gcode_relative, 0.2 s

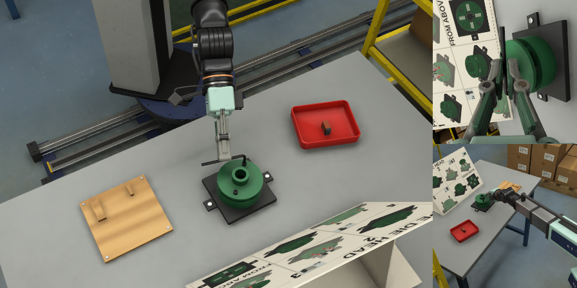R 348 -788 98, 29 -81 -51, -22 47 -86, 5. Base. Camera 461 -1327 944, -13 55 -83, 97 24 1

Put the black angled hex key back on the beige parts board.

G91 G1 X0.5 Y-4.1 Z1.0 A0.0 B0.0 C4.5 S0.0
